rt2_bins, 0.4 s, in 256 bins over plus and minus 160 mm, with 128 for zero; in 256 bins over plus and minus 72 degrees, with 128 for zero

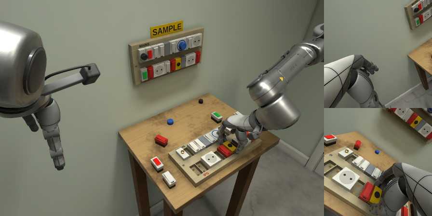R 453 -121 45, 0 3 -100, 100 0 0, 40, tips 14 22 134, 26 78 136, 7 78 135, -11 46 60. L 501 365 315, 0 0 -100, -100 0 0, 104, tips 9 10 133, 25 -112 135, 6 -113 135, -11 -113 131. Base. Camera 140 355 605, 67 -43 -60, -56 -83 -2

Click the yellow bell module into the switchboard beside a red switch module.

0 128 128 119 128 128 128 193 129 128 128 128 128 128 128 128 128 128 128 128 128 128 128 128 128 128 0 128 128 128 128 128 128 128 128 128 128 128 128 128 128 128
